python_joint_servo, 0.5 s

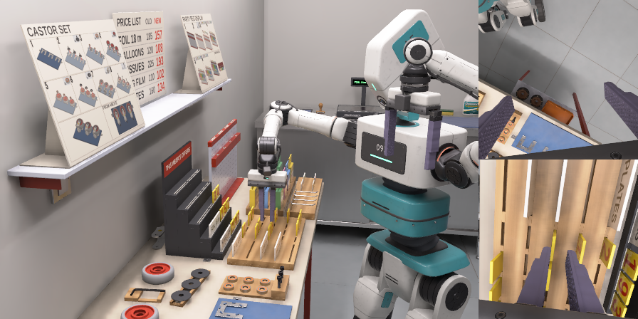R joints 109 58 -113 116 -84 80 4, 407 -266 97, 0 -1 -100, 78 -63 0, 22. L joints 163 49 -122 94 -44 115 -138, 330 300 444, 0 0 -100, 0 100 0, 128. Torso joints 384. Base. Camera 1277 1258 807, -43 -86 -27, -89 45 -1
right.servo_j([1.895, 1.019, -1.973, 2.020, -1.472, 1.393, 0.069])
right.gripper.move(0.022)
left.servo_j([2.850, 0.862, -2.126, 1.633, -0.767, 2.011, -2.417])
left.gripper.move(0.128)
torso.move(0.384)
base.move(0.000, 0.000, 0.000)

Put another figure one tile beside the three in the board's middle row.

right.servo_j([1.865, 1.011, -1.980, 2.038, -1.498, 1.362, 0.098])
